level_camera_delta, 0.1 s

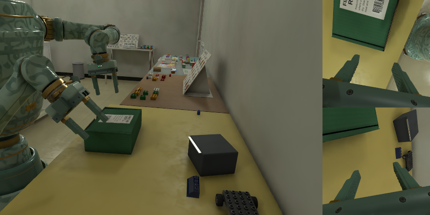R -176 264 561, 70 71 -4, 71 -70 -4, 70. L -214 253 889, 17 98 -6, -98 17 4, 70. Base. Camera 1176, 2 33 94, 100 -5 0

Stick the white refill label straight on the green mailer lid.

R500500500500500500500 L488487551504500493500 B500500500
